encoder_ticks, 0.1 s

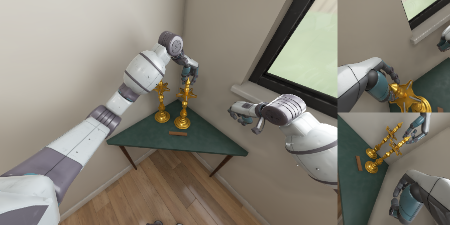R joints 23 55 -13 129 41 -75 -2, 573 -325 298, 20 -28 -94, 82 58 0, 0, tips 24 45 133, 27 71 136, 9 55 93. L joints 67 16 -39 93 50 -87 0, 751 -46 403, 0 0 -100, -67 75 0, 5, tips 6 -39 154, 40 -73 155, 9 -55 87. Torso joints 547. Base. Head 6 48. Camera 135 8 804, 67 7 -74, 10 -100 0
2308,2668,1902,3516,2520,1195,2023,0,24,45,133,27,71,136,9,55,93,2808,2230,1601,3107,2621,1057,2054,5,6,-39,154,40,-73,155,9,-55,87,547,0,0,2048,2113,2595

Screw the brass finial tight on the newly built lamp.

2308,2668,1902,3515,2520,1195,2022,0,24,45,133,26,71,136,8,55,92,2808,2229,1602,3105,2621,1059,2052,3,1,-39,154,44,-74,155,9,-55,87,547,0,0,2048,2112,2595
